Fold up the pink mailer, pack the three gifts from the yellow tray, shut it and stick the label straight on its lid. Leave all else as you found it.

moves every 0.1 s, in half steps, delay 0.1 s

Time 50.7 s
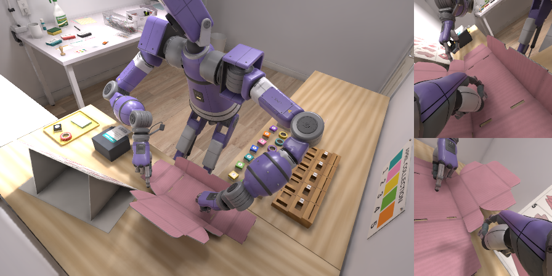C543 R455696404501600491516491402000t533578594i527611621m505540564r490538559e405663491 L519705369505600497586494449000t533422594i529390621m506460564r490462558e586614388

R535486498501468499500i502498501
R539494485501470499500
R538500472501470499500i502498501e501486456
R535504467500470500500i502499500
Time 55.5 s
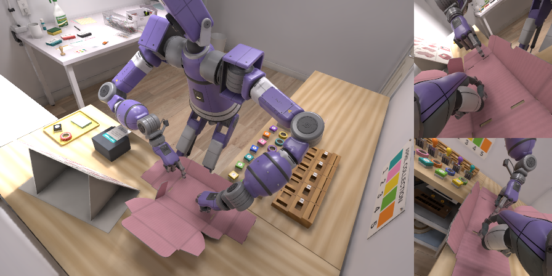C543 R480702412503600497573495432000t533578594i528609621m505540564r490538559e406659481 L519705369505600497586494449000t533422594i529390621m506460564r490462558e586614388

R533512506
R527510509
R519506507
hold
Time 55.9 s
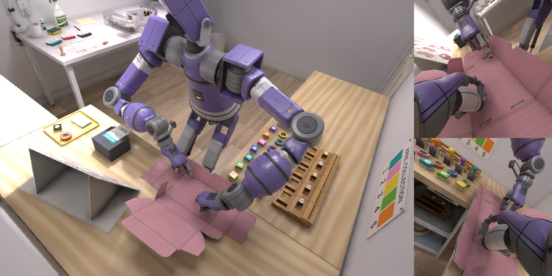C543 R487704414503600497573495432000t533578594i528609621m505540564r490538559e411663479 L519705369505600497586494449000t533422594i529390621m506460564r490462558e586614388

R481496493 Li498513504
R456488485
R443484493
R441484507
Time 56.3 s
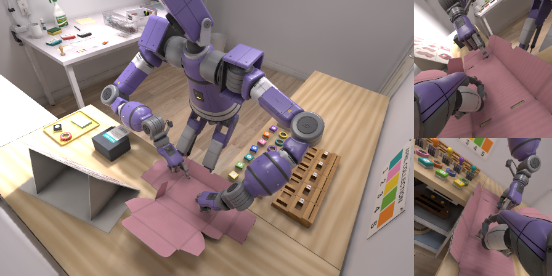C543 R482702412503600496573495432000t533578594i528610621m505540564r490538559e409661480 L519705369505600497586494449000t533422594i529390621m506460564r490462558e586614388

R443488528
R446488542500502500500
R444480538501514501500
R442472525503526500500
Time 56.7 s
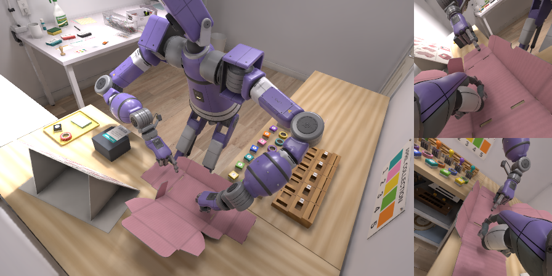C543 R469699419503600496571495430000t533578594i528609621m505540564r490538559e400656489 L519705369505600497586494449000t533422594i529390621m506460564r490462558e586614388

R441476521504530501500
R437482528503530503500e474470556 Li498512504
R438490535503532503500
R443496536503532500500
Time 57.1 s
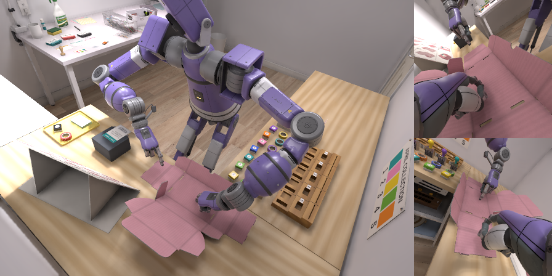C543 R456693425501600497554497416000t533578594i528610621m505540564r490538559e394650501 L519705369505600497586494449000t533422594i529390621m506460564r490462558e586614388

R444506538503530500500
R450518538503530503500
R468540527503530503500
R490556516504528501500
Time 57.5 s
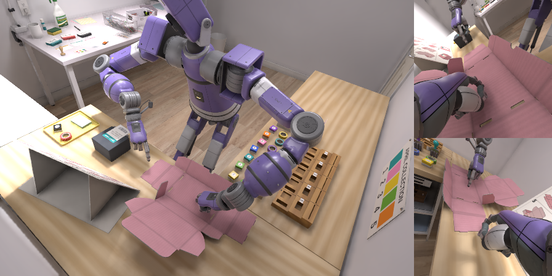C543 R445696434500600499532499405000t533578594i528610621m505540564r490538559e392645516 L519705369505600497586494449000t533422594i529390621m506460564r490462558e586614388

R499542507501518501500
R501514501
hold
hold
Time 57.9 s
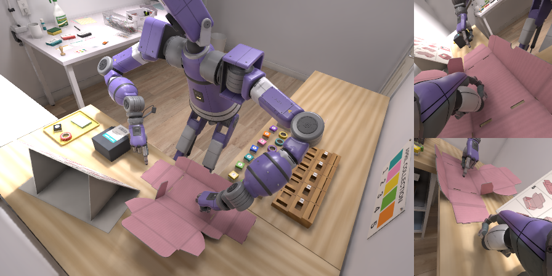C543 R444703436500600500522500402000t533578594i528610621m505540564r490538559e394649520 L519705369505600497586494449000t533422594i529390621m506460564r490462558e586614388

R521468476500486503500
R544436454499472504500
R568442452497464506500e501516407
R590466462496464504500e517528402
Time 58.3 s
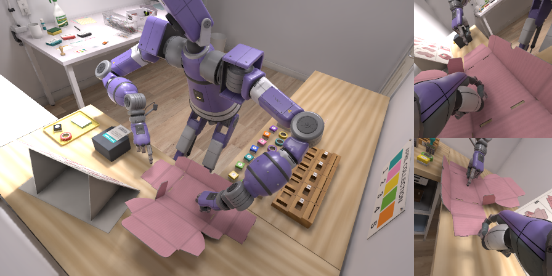C543 R451694430497600498535499406000t533578594i528610621m505540564r490538559e394650512 L519705369505600497586494449000t533422594i529390621m506460564r490462558e586614388

R601480475496466504500
R606486485494466506500
R606490497494466506500
R603496508497466506500
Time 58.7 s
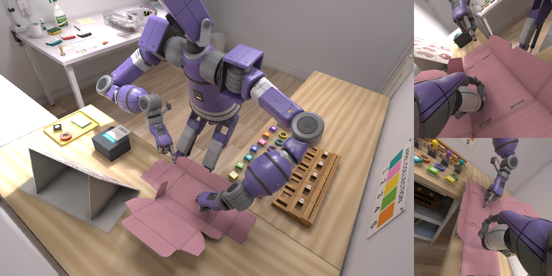C543 R476689425494600493561498421000t533578594i528610621m505540564r490538559e403660488 L519705369505600497586494449000t533422594i529390621m506460564r490462558e586614388

R598506519497466506500
R590520525494468506500
R557544522486484509500
R524558509480500512500e525530529
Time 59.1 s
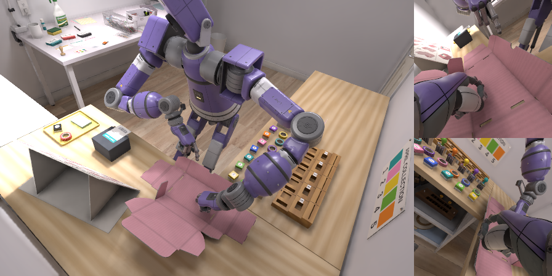C543 R494694430489598485576499435000t533578594i528610621m505540564r490538559e414667480 L519705369505600497586494449000t533422594i529390621m506460564r490462558e586614388

R497538492485504507500e505510521
R484510476
R478490468500512497500
R480480466501522493500
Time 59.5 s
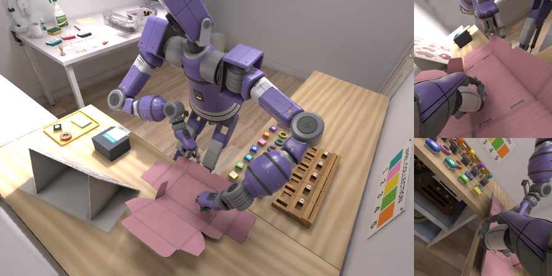C543 R492698427486597479575497433000t533578594i529610621m505540564r490538559e414668482 L519705369505600497586494449000t533422594i529390621m506460564r490462558e586614388

R481482468503526491500
R481488468504526490500
R480498466510524487500
R478506465514520486500i499501500 Li498513504
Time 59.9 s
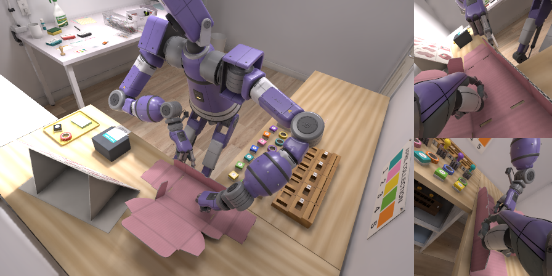C543 R489695421489598484561494421000t533578594i530609622m505540564r490538559e415668482 L519705369505600497586494449000t533422594i529390621m506460564r490462558e586614388

R478512465515514487500i498502500
R481516468515508490500
R484516473514502491500i496502499
R487512482513498493500i496503499
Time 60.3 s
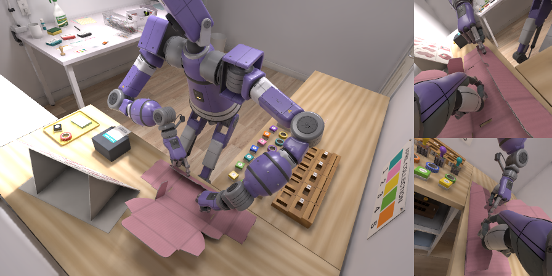C543 R485698415498600497554499416000t533578594i531608622m505540564r490538559e414667480 L519705369505600497586494449000t533422594i529390622m506460564r490462558e586614388

R494498497507490498500i496503499
R504486513503484500500i495504499
R516484524501478501500i495503499
R520488531501474501500i497503498
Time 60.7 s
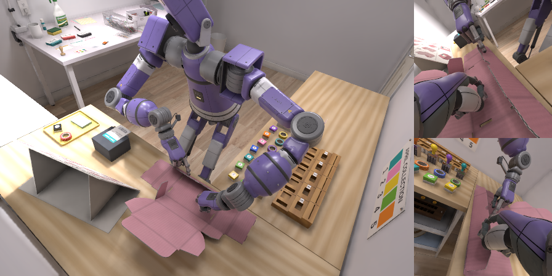C543 R486696416501600500562500422000t533578594i528611621m505540564r490538559e412664479 L519705369505600497586494449000t533422594i529390622m506460564r490462558e586614388

R523496534500476500500i498501499e491490495 Li498512503
R520502536500478500500
R504502548499482499500i500499500
R481502557497488494500i502498501
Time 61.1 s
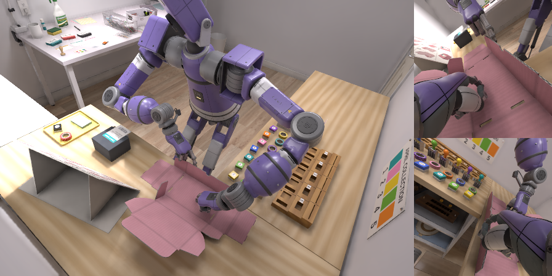C543 R490695426500600500576499435000t533578594i526612620m505540564r490538559e409662480 L519705369505600497586494449000t533422594i529390621m506460564r490462558e586614388

R457504553494490492500i503498501
R439508541494492492500
R429516534496492493500
R434522525497492494500 Li498513504
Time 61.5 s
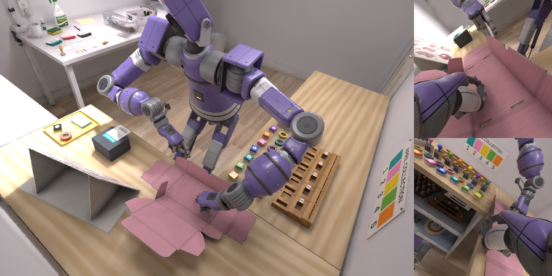C543 R480696435506600496579493440000t533578594i529610621m505540564r490538559e400658494 L519705369505600497586494449000t533422594i529390621m506460564r490462558e586614388

R459514514499494496500
hold
R497502497 Li498512504
hold
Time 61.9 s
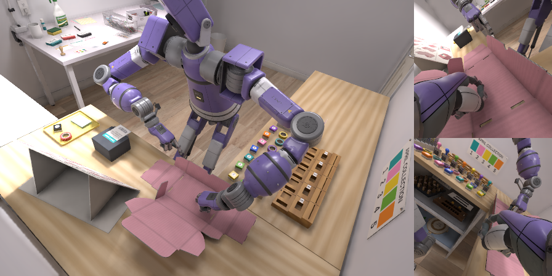C543 R473698438508600494581490443000t533578594i529610621m505540564r490538559e394652504 L519705369505600497586494449000t533422594i529390621m506460564r490462558e586614388

R500502494
R495508482
R491514469
R481508459503500503500
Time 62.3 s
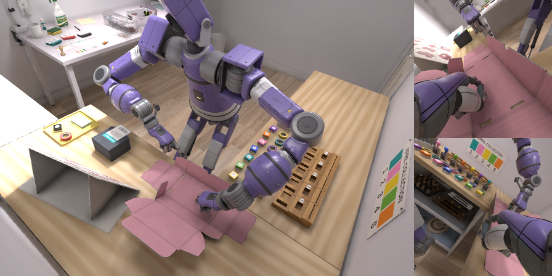C543 R472699436508600495581490442000t533578594i529610621m505540564r490538559e395652503 L519705369505600497586494449000t533422594i529390621m506460564r490462558e586614388

R475498457506500508500
R478496451504504507500
R488498444501506501500
R502500441500508500500
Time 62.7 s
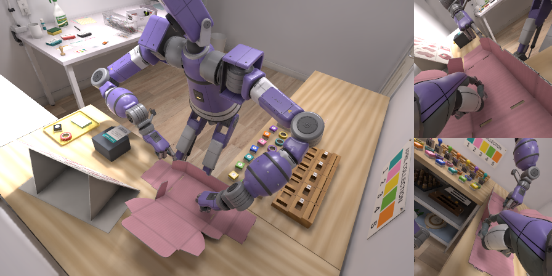C543 R467699425505600497580495441000t533578594i529610621m505540564r490538559e395651494 L519705369505600497586494449000t533422594i529390621m506460564r490462558e586614388

R514500442500508500500
R529504447500508500500
R542508454500508500500
R549510467500508500500e533520457
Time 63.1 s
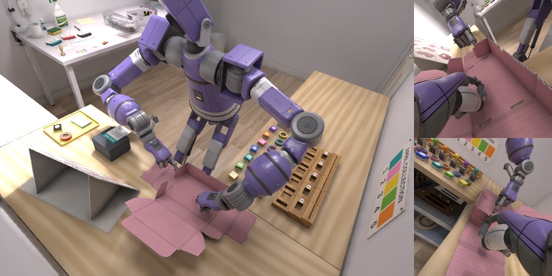C543 R472700415505600497577495437000t533578594i529609622m505540564r490538559e399654486 L519705369505600497586494449000t533422594i529390621m506460564r490462558e586614388

R549512481499508501500
R547512495499508501500i499502499
R544512503500506500500i500502499 Li498513504
R537512508500504500500
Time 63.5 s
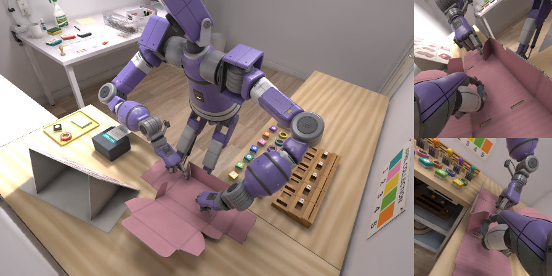C543 R483702412504600497573495432000t533578594i528610621m505540564r490538559e408660478 L519705369505600497586494449000t533422594i529390621m506460564r490462558e586614388

R528510508
R519508507
R506504503i501501500
R481496493
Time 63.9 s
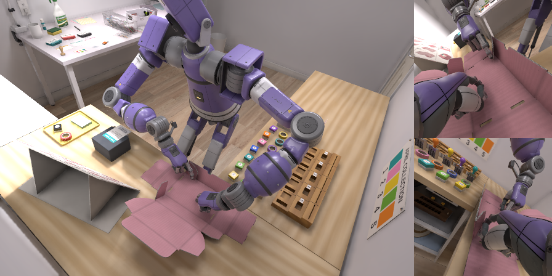C543 R488704413504600497573495431000t533578594i528611621m505540564r490538559e411663478 L519705369505600497586494449000t533422594i529390621m506460564r490462558e586614388

R456488485
R443486493
R439486508i500499500
R442486525
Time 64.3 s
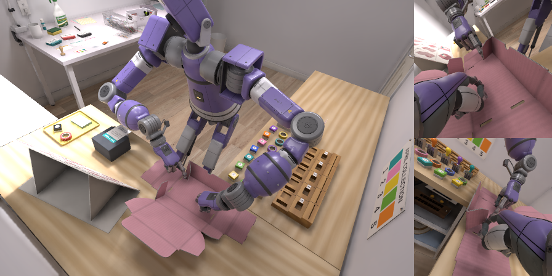C543 R477701413504600496573495431000t533578594i529611621m505540564r490538559e404658482 L519705369505600497586494449000t533422594i529390621m506460564r490462558e586614388

R446488539500502500500i500499500
R443480536503512500500
R441472529504524501500
R441474527503530503500
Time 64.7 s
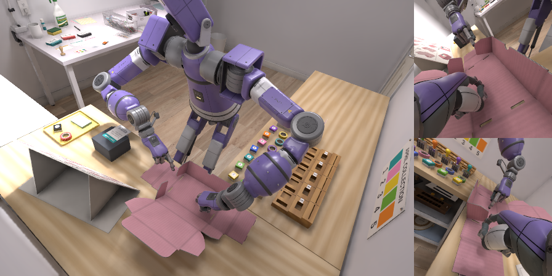C543 R466697420504600497568495427000t533578594i529610621m505540564r490538559e397654491 L519705369505600497586494449000t533422594i529390622m506460564r490462558e586614388

R441484532504532501500
R441492535503532500500
R441496538503530503500
R444506538503530503500
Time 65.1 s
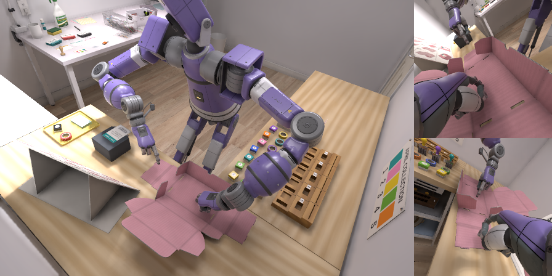C543 R453693428502600498548497413000t533578594i529610621m505540564r490538559e393649505 L519705369505600497586494449000t533422594i529390622m506460564r490462558e586614388

R451518536504532501500e493476560
R471540527504530501500
R490556516501528501500
R500540506501518501500
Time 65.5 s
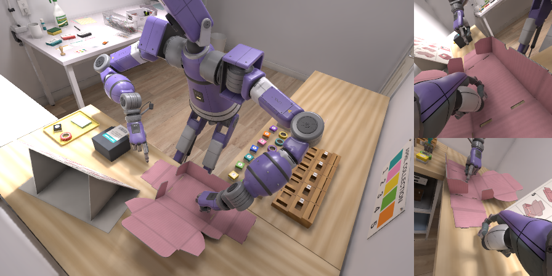C543 R444699435501600500527500404000t533578594i529610621m505540564r490538559e392645518 L519705369505600497586494449000t533422594i529390622m506460564r490462558e586614388

hold
R500502497
hold
R501502499
R507508504501508504500 Li497512503
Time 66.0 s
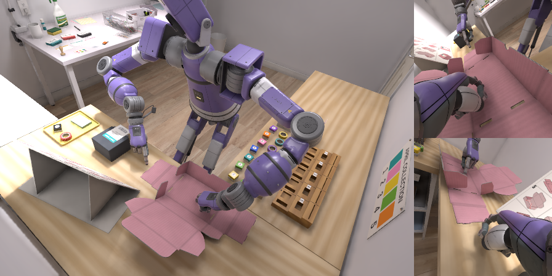C543 R444703436500600501522500402000t533578594i529610621m505540564r490538559e394648519 L519705369505600497586494449000t533422594i529390622m506460564r490462558e586614388

R516516510504516510500
R520518511506520511500
R520518508503518508500
R518518501494512494500
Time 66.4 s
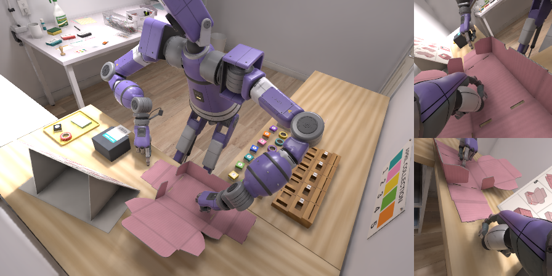C543 R447706438494600503510504401000t533578594i529610621m505540564r490538559e398654518 L519705369505600497586494449000t533422594i528390621m506460564r490462558e586614388

R517520494487504479500 Li498513504
R514520491485500472500i501499501
R511520491484498471500
R508522494484498471500i503500501
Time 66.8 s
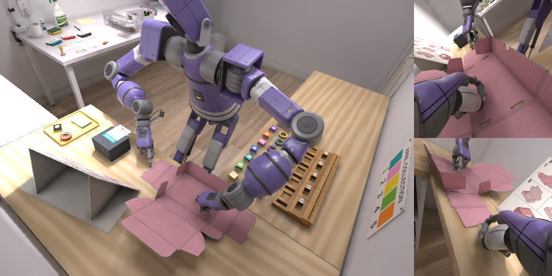C543 R451708436509599492506491401000t533578594i526608622m505540564r490538559e400655523 L519705369505600497586494449000t533422594i528391621m506460564r490462558e586614388

R507520496487498473500i504502499
R508512497491498480500i504503499
R508500497497496486500i507502499
R507488496498496490500i508504498
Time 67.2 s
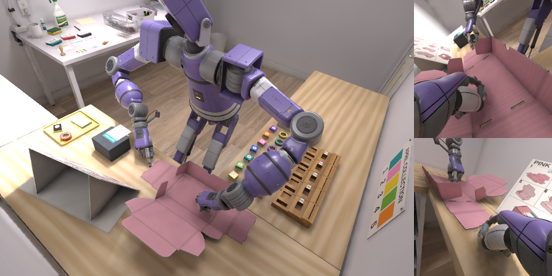C543 R452710436526595481503480402000t533578594i523606623m505540564r490538559e400652530 L519705369505600497586494449000t533422594i529391621m506460564r490462558e586614388

R508478494498496493500i509505498 Li498511504
R510468493496490496500i510506498
R510464490494486497500i508506498
R511478491496488499500i509507497
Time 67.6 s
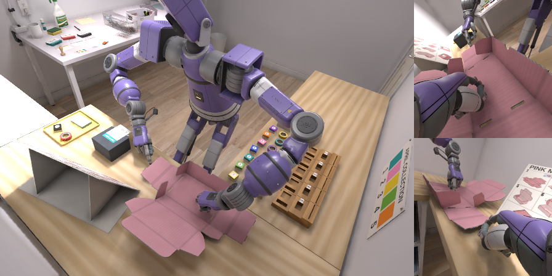C543 R452704435530593479505477403000t533578594i528608622m505540564r490538559e398649531 L519705369505600497586494449000t533422594i529391622m506460564r490462558e586614388

R503492494i506504498
Ri504503498 Li499511504
hold
Ri500501499 Li499510503
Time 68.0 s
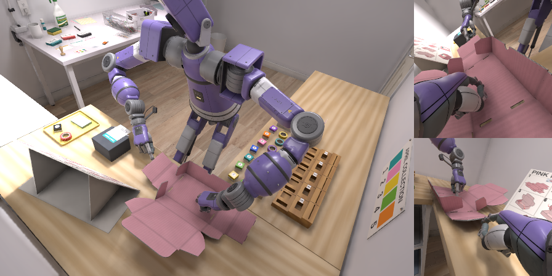C543 R453703435531593479508476403000t533578594i534612620m505540564r490538559e397648530 L519705369505600497586494449000t533422594i529390622m506460564r490462558e586614388

R503486494499494501500i499500500
R507464487497488503500 Li498510503
R512452479494482503500 Li498510503
R519452474494480503500i500500501e478484459
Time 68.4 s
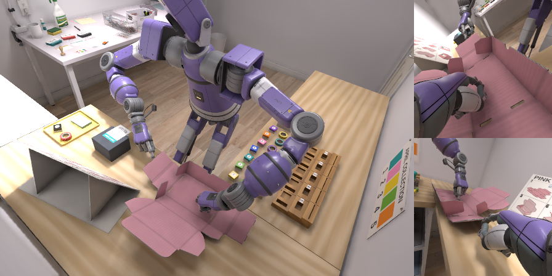C543 R454698433531593479514474405000t533578594i532611620m505540564r490538559e395646528 L519705369505600497586494449000t533422594i529390622m506460564r490462558e586614388

R529462467494480503500i499500501e485496449
R536470460493480504500i499499501e492510442 Li498511503
R543478455494480506500i499502499
R547486457497484509500i499502499
